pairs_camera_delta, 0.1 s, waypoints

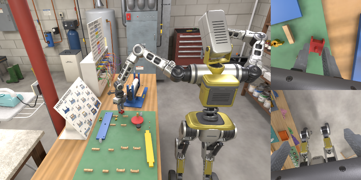R 598 -265 1344, 4 86 50, 100 1 -9, 110. L -113 149 1309, 4 87 50, 53 -44 73, 26. Base. Camera 833, -4 -86 -50

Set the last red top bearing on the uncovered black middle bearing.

R: position x=+0 y=+0 z=+0 | L: position x=+0 y=+5 z=+3 rotation rx=+0.5 ry=+0.3 rz=+0.5 | base forward=+0 left=+0 turn_left=+0.0
